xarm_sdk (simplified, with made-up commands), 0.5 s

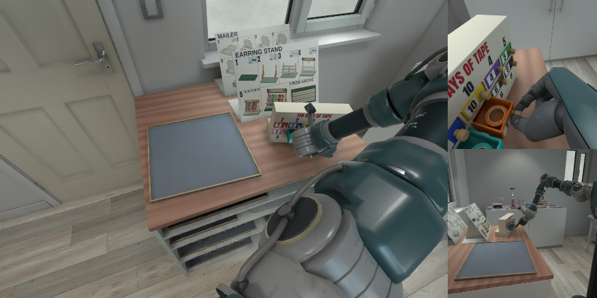R 172 -679 886, 39 -51 -76, -79 -61 0, 0, tips 15 36 124, 16 55 126, 7 45 63, -10 43 56, -22 42 51. Base. Head -50 48. Camera 102 -68 1421, 43 -51 -74, -77 -64 0
arm.set_servo_cartesian([172.3, -679.4, 886.2, 179.8, -40.1, -52.5])
arm.set_gripper_position(0)
arm.move_thumb(15.3, 35.6, 123.9)
arm.move_index(16.1, 55.2, 125.6)
arm.move_middle(6.5, 45.1, 63.0)
arm.move_ring(-9.8, 43.2, 55.8)
arm.move_little(-21.9, 41.6, 51.4)
base.move(0.0, 0.0, 0.0)
head.move(-50.0, 47.7)

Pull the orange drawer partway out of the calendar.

arm.set_servo_cartesian([169.9, -677.0, 886.4, 179.7, -40.0, -52.5])
arm.set_gripper_position(20)
arm.move_thumb(14.7, 33.4, 124.2)
arm.move_index(16.2, 56.4, 125.7)
arm.move_middle(6.5, 45.1, 62.8)
arm.move_ring(-9.9, 43.4, 55.6)
arm.move_little(-21.6, 41.6, 51.4)
base.move(0.1, -0.1, 0.0)
